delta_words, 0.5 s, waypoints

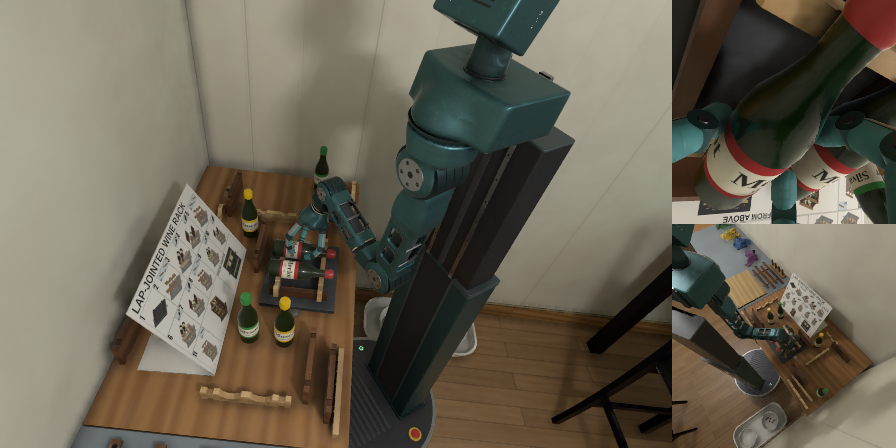R -18 938 808, -33 86 -38, 2 -40 -92, 50, tips 0 -47 152, 24 14 150, -22 13 149. Base. Camera 1026, 7 71 70, 100 -10 0

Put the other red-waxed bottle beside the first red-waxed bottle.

R down 6 near 1 tipaway 0 close 15t500524493i488487494m503490497 B500500500
